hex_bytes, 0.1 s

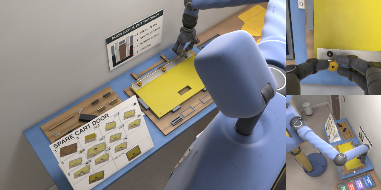R 244 1344 1264, -1 100 1, -79 0 -61, 14, tips 0 -21 159, 15 13 159, -15 19 161. Base. Camera 1402, 0 81 58, 100 -1 0

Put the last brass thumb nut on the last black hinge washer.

8517D382A800800800FFF800800800800800800800800800801800803
